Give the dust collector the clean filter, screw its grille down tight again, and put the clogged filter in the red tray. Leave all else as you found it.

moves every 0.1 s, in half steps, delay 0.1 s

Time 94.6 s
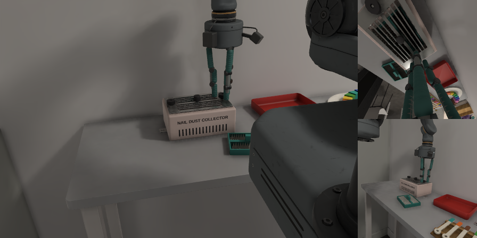C526 R528578449500600500482500598031e544464409

R500500500501612498500
R500500500502610501500
R500500500502610501500
R500500500500612500500
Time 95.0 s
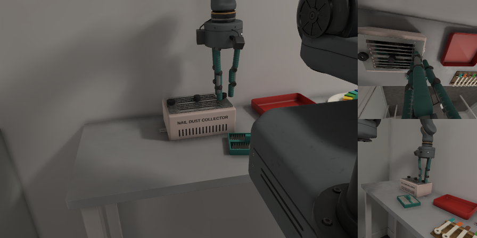C526 R528578449500600500560500580031e542464408

R498500499500612500500
R500500500500610500500
R500500500502610501500
R500500500502612501500
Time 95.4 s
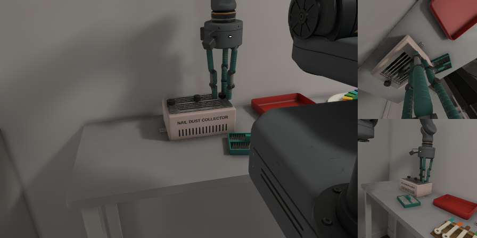C526 R528578449500600499600500509031e540465408

R500500500500612500500
R500500500500610500500
R500500500501610498500
R500500500501612498500
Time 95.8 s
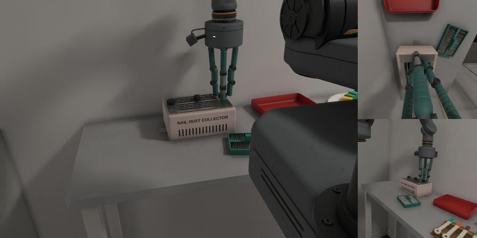C526 R528578449499600500573500432031e539465407

R500500500500612500500
R501502498500610500500
R500502500502610501500
R500500500503612499500
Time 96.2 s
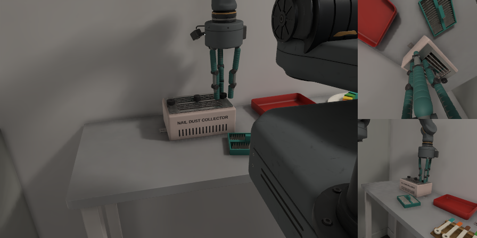C526 R528578449500600499498499400031e537466406

R500498500501612498500
R500500500500610500500
R500502500500606500500
R500500500500570500500
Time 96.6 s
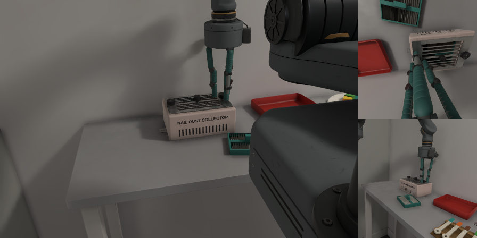C526 R528578449500600500425500434031e536467404

R500500500
hold
R500500500500500500489
R500500500
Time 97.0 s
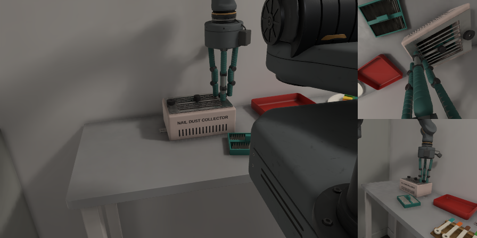C526 R528578449500600500408500461031e535468404

hold
hold
hold
R500500500500500500496
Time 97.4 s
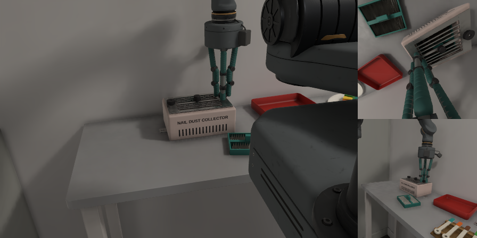C526 R528578449500600500408500461023e535468404

R502500501500494500500
R502500501500458500500
R500500500500416500500
R500500500500394500500
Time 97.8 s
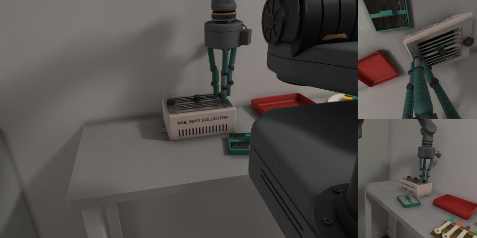C526 R528578449500600500419500442023e535467404

R500498500500388500500
R500498500500388500500
R500498500500388500500
R500498500499388497500
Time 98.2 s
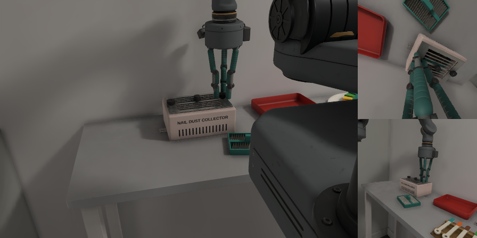C526 R528578449499600500488500401023e537466405

R500498500499390497500
R500498500500390500500
R500498500500388500500
R500498500498388499500
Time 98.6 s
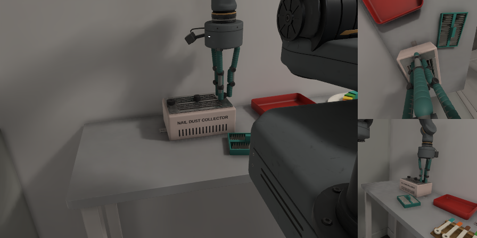C526 R528578449500600500566500425023e538465406

R498498499498390499500
R498498499500390500500
R498498499498388499500
R500498500498388499500
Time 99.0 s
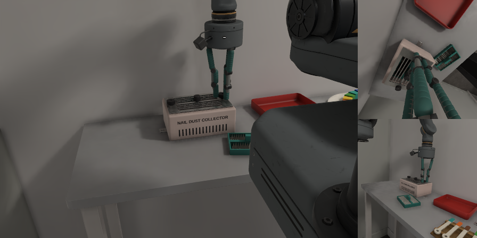C526 R528578449500600500600500498023e540464407

R501496498498388499500
R501496498498390499500
R501496498498390499500
R501496498498388499500
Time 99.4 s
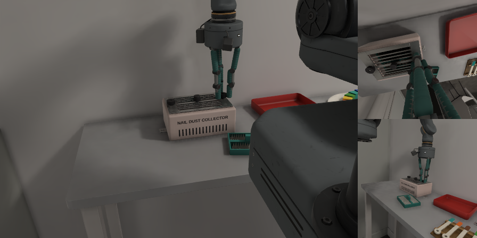C526 R528578449500600500568500573023e542464408

R501496498498388499500
R501496498498390499500
R501496498498390499500
R501496498501388498500
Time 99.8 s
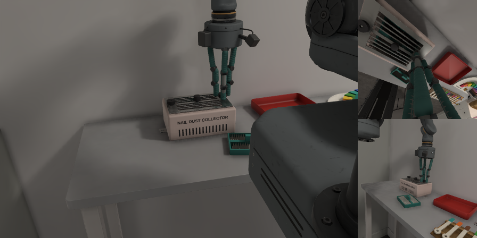C526 R528578449500600500492500600023e544464409

R500496500501388498500
R500496500499388497500
R500496500500394500500
R500496500500432500500
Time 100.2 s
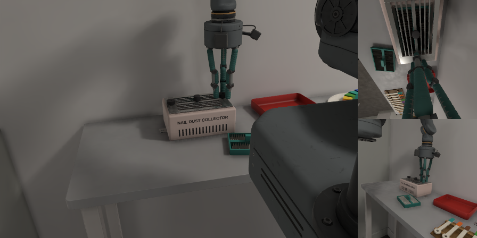C526 R528578449500600500420500560023e546465409

R500496500500474500500
hold
hold
R500496500500500500510
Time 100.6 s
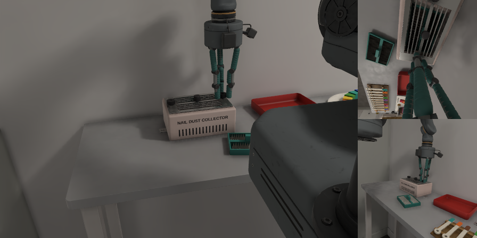C526 R528578449500600500410500543023e546465409

R500496500500500500508
hold
hold
R500502500500506500500
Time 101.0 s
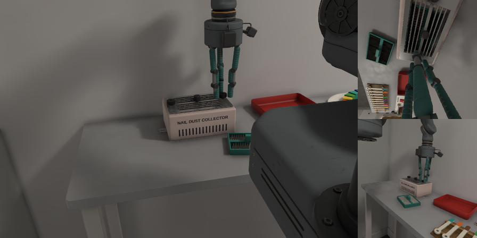C526 R528578449500600500410500543031e546465409

R501500498500542500500
R501500498500584500500e486496499
R500500500500606500500
R498500499501612498500
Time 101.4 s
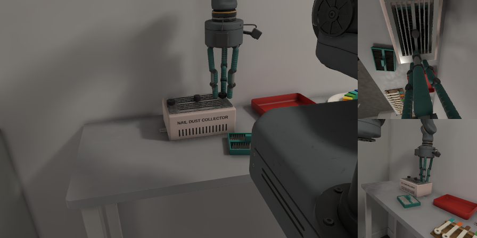C526 R528578449500600500435500576031e545464409

R502500501501612498500
R502500501502612501500
R500500500502610501500
R500500500500610500500
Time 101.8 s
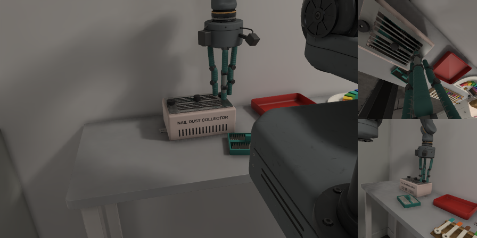C526 R528578449500600500513500599031e543464408

R500502500500612500500
R500502500500612500500
R500500500500610500500
R500498500502610501500
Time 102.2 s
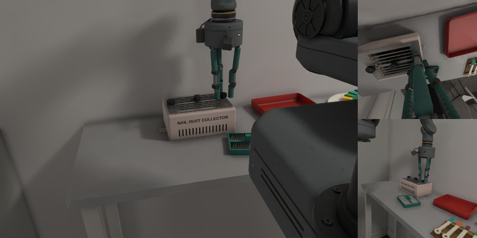C526 R528578449500600499582500557031e541464408

R500500500502612501500
R500500500500612500500
R500500500500610500500
R500500500500610500500
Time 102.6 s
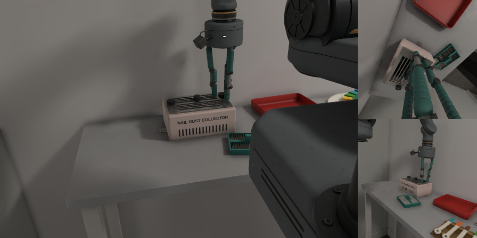C526 R528578449500600500597500477031e540465407

R501500498500612500500
R500500500501612498500
R500502500501610498500
R500502500502610501500
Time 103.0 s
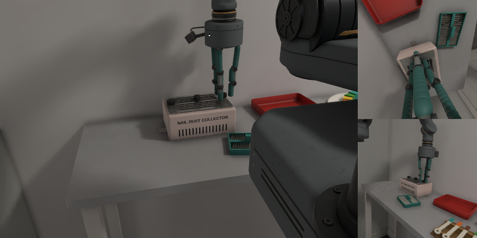C526 R528578449500600500548500412031e538465406

R500500500502610501500
R500500500500612500500
R500500500500612500500
R500500500501610498500
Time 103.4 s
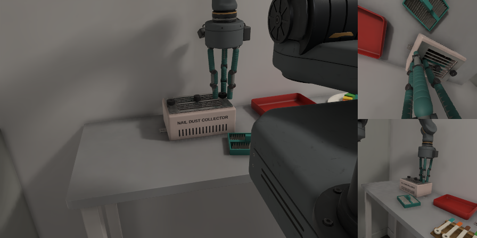C526 R528578449499600500467500406031e537466405

R501500498501610498500
R500500500500606500500
R500500500500570500500
hold
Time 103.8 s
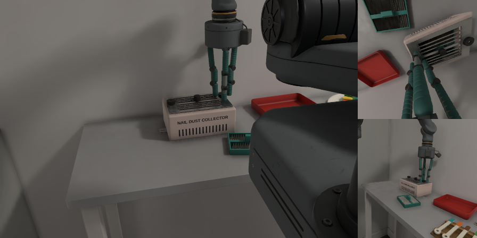C526 R528578449500600500410500456031e535467404

R498500499500504500500
R498500499500500500489
R500500500
hold
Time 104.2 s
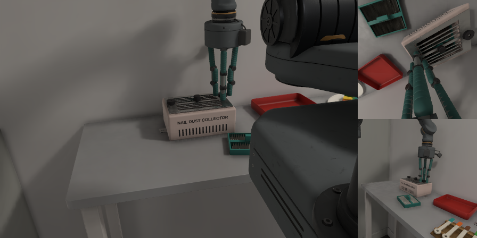C526 R528578449500600500408500461027e535468403

hold
hold
R500500500500500500496
R500500500500494500500
R500500500500458500500
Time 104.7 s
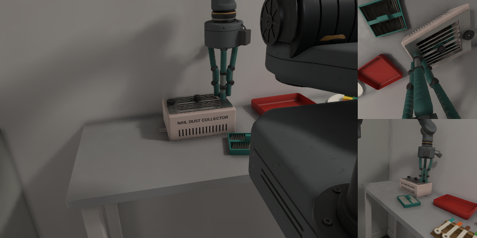C526 R528578449500600500408500461023e535468404

R500500500500416500500
R500500500500394500500
R500500500500388500500
R500500500500388500500
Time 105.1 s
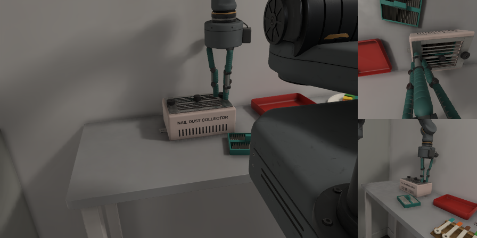C526 R528578449500600500440500420023e536467404

R500498500500390500500
R500498500498390499500
R500500500498390499500
R500500500499388502500
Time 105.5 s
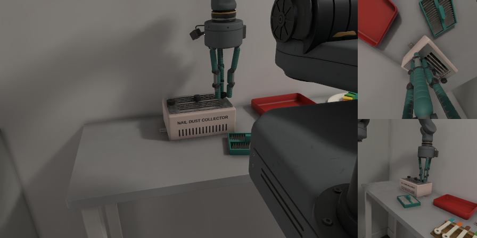C526 R528578449500600500520500402023e537465405

R500500500499388502500
R500500500500390500500
R498500499498390499500
R498498499498388499500
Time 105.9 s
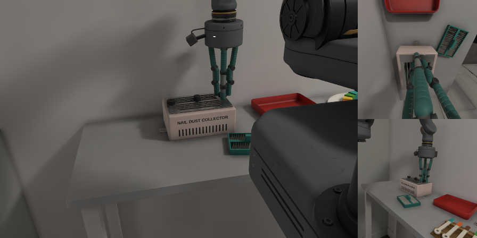C526 R528578449500600500586500449023e539464407

R501500498498388499500
R501500498499388502500
R501498498497390501500
R501498498498390499500
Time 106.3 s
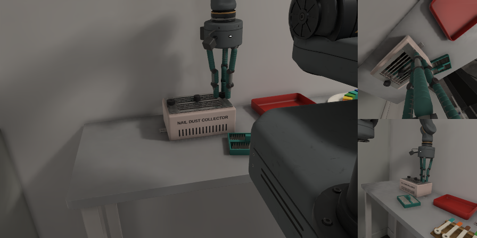C526 R528578449500600500595500530023e541464407

R501500498500388500500
R500500500500388500500
R500500500498390499500
R500500500498390499500
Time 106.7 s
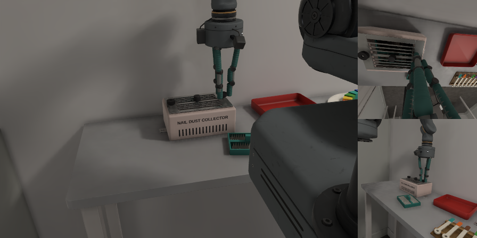C526 R528578449500600501542500591023e543464408

R501500498498390499500
R500498500500388500500
R500498500500388500500
R500500500500390500500
